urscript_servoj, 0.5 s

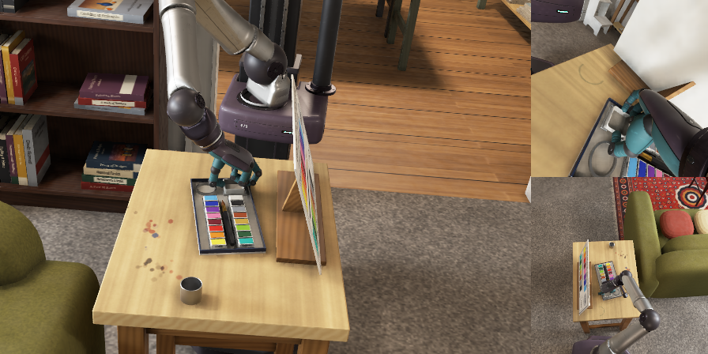R joints 53 48 56 98 -4 64 -108, 457 -6 10, 1 0 -100, -29 96 0, 25, tips 16 19 107, 16 74 108, 6 45 63, -10 43 56, -22 42 51. Torso joints 545. Base. Camera 1713 166 818, -85 -7 -52, -13 99 9
servoj([0.9271, 0.8351, 0.9750, 1.7143, -0.0659, 1.1241, -1.8882])
rq_move(188)
set_thumb([0.016, 0.019, 0.107])
set_index([0.016, 0.074, 0.108])
set_middle([0.006, 0.045, 0.063])
set_ring([-0.010, 0.043, 0.056])
set_little([-0.022, 0.042, 0.051])
set_torso([0.545])
set_base([0.000, 0.000, 0.0000])

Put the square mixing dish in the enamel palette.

servoj([0.9276, 0.8354, 0.9747, 1.7165, -0.0661, 1.1223, -1.8885])
rq_move(176)
set_thumb([0.015, 0.016, 0.108])
set_index([0.016, 0.077, 0.108])
set_little([-0.021, 0.042, 0.051])
set_base([0.000, 0.000, -0.0001])
